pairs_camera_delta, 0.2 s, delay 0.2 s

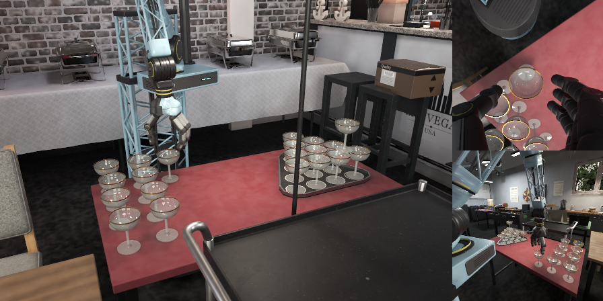R -223 -38 1447, 2 92 39, 98 6 -20, 102, tips 0 -63 176, 30 54 178, 0 62 179, -30 54 178. Base. Camera 689, -1 -92 -39

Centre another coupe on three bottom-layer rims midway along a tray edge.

position x=-2 y=+9 z=+3 rotation rx=-0.1 ry=-0.9 rz=+0.1 grip=-1 thumb thumb_x=+0 thumb_y=+0 thumb_z=+0 index index_x=+0 index_y=+0 index_z=+0 middle middle_x=+0 middle_y=+0 middle_z=+0 ring ring_x=+0 ring_y=+0 ring_z=+0 | base forward=+0 left=+0 turn_left=+0.0
